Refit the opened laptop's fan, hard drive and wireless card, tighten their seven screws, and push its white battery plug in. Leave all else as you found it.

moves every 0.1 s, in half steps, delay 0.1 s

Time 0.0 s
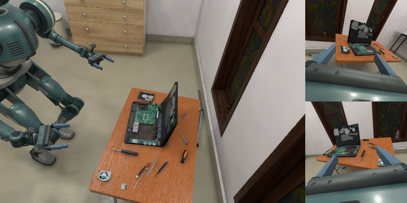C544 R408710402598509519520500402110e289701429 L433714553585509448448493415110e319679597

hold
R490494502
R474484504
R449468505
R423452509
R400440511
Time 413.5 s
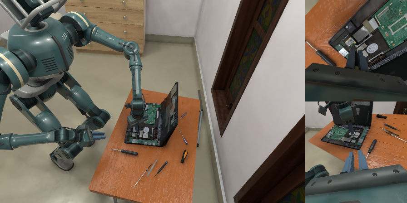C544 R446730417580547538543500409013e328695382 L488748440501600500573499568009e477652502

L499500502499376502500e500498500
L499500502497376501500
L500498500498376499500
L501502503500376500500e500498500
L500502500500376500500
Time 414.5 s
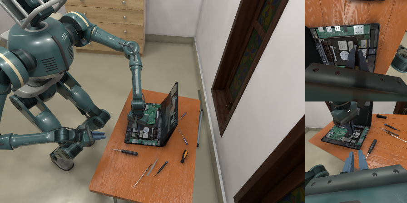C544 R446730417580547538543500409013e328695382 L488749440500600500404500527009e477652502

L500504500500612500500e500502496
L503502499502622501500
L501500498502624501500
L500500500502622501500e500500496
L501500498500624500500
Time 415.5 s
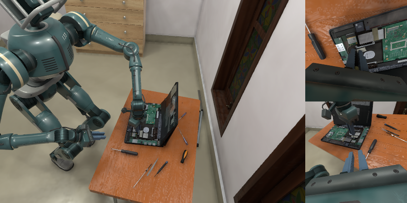C544 R446730417580547538543500409013e328695382 L488749440501600500573500568009e477653502

L498500499502624501500
L500502500502624501500e499500497
L500500500502624501500
L499500502502624501500
L499502502500624500500e501498503
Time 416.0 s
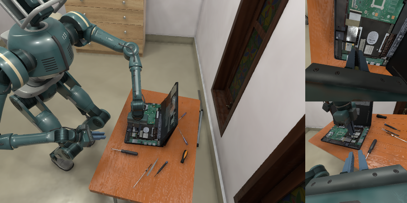C544 R446730417580547538543500409013e328695382 L488749440500600500593500464009e477653502

L500500500500624500500
L500500500501624498500
L497500501503624499500e500500500
L499500502502624501500
L500500500502624501500e500496500
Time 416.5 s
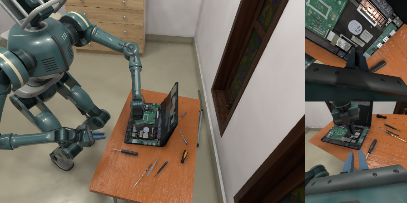C544 R446730417580547538543500409013e328695382 L488750440501600500509500400009e477653502

L502500501500622500500
L500500500500624500500
L499502502502622501500e500498500
L500500500502616501500
L502494501500574500500
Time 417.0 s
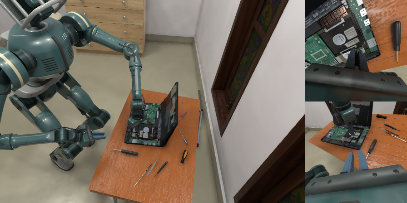C544 R446730417580547538543500409013e328695382 L488750440500600500415500447009e477653502

L502488501500528500500
L500488500500506500500
hold
hold
hold
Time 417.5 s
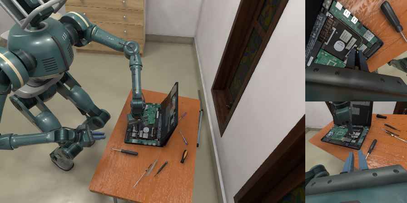C544 R446730417580547538543500409013e328695382 L488748440500600500405500468009e478652503

L500500500500450500500
L501500498498402499500e500496496
L501500498498378499500
L499500497498378499500
L498500499500376500500e499500497
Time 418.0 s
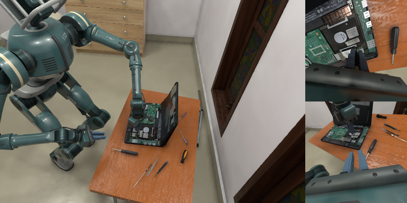C544 R446730417580547538543500409013e328695382 L488748440501600500455500411009e477652503

L500500500500376500500
L501500498498376499500e500496496
L500500500498376499500
L500498500497376501500
L500500500499378502500e499500502
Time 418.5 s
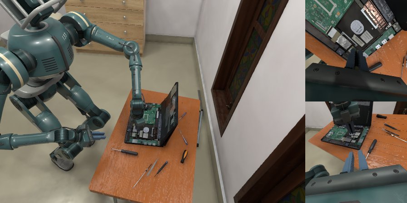C544 R446730417580547538543500409013e328695382 L488748440500600500561500420009e477652503

L501500498500376500500
L501500498500378500500e499496497
L502500501498376499500
L502500501498376499500e501498498
L500500500498376499500
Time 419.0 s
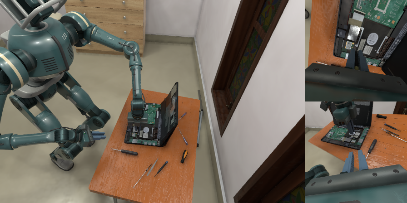C544 R446730417580547538543500409013e328695382 L488748440500600500598500519009e477652502

L500500500498376499500
L501500503499376502500e501498498
L502500501499376502500
L500500500498376499500
L499500502498376499500e501498503
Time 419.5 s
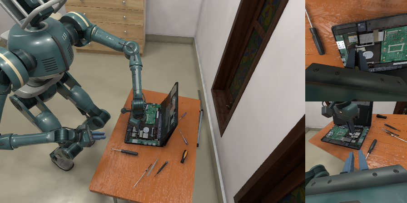C544 R446730417580547538543500409013e328695382 L488748440500600500526500597009e477652502

L501500503498376499500
L500500500500376500500e499496497
L499502502500378500500
L500502500498378499500
L500504500498376499500e500500500
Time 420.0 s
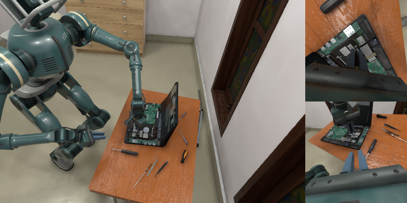C544 R446730417580547538543500409013e328695382 L488748440500600500425500566009e477652502

L497506501498392499500
L500506500500476500500
L500506500500566500500e499504497
L501504498502612501500
L501502498502622501500
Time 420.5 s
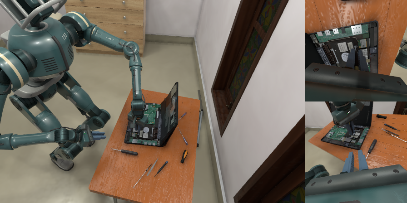C544 R446730417580547538543500409013e328695382 L488749440500600500425500567009e477652502

L501500498502622501500e498500499
L502500501500624500500
L500500500500624500500e501498498
L500502500502624501500
L499500497502622501500
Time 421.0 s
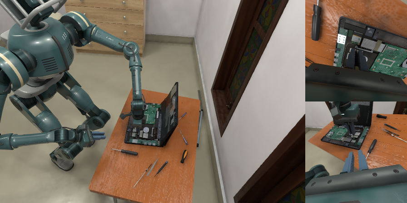C544 R446730417580547538543500409013e328695382 L488749440500600500526500596009e477653502

L500500500502624501500e500500496
L500500500500624500500
L498500499500624500500
L498500499503622499500e499500497
L500500500503624499500
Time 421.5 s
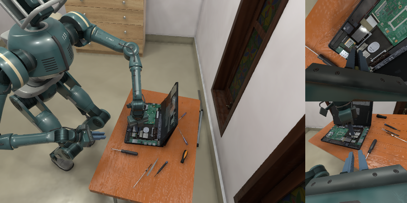C544 R446730417580547538543500409013e328695382 L488749440500600500598500519009e477653502

L500500500502624501500e500498496
L499500502502622501500
L500500500500624500500
L497500501500624500500e501500503
L499500502500624500500
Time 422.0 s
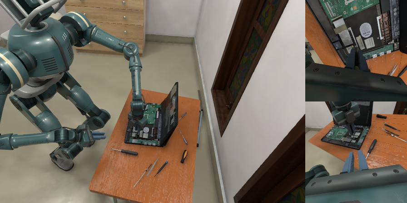C544 R446730417580547538543500409013e328695382 L488749440500600500561500420009e477653502

L500500500502624501500e500496496
L500502500502624501500
L500500500500624500500
L501500503500624500500e501498503
L501500503500624500500
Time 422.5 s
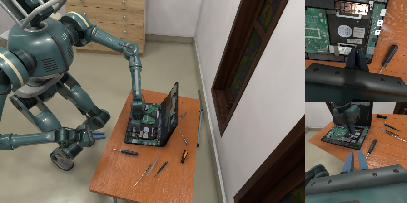C544 R446730417580547538543500409013e328695382 L488750440500600500455500411009e477653502

L500500500500622500500
L500500500502616501500e500500500
L500492500501574498500
L500486500500530500500
hold
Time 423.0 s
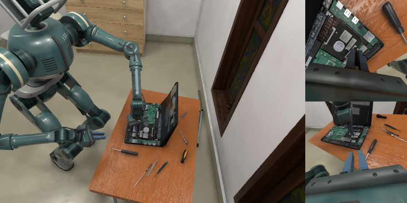C544 R446730417580547538543500409013e328695382 L488748440500600500405500468009e478652503

hold
hold
L501500498500450500500
L501498498500402500500e499498497
L498498499498380499500
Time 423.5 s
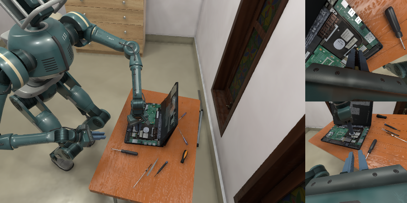C544 R446730417580547538543500409013e328695382 L488748440500600500422500438009e477652503

L498500499498378499500e501496498
L500502500500376500500
L501500498500378500500
L500500500500378500500e499498497
L500500500498376499500
